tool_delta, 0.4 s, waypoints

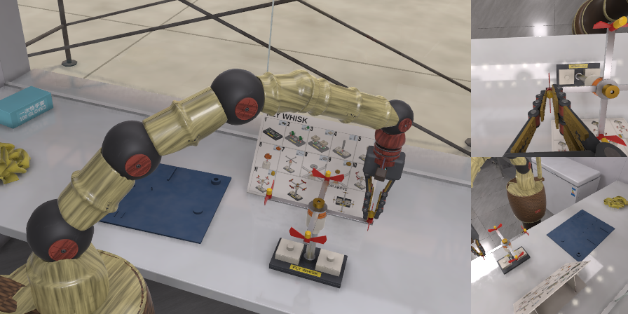R 396 843 1039, 0 100 -1, -95 0 32, 12. Base. Camera 1094, 2 55 83, 100 -4 0

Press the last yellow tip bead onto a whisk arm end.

R500501511499499500494 B500500500
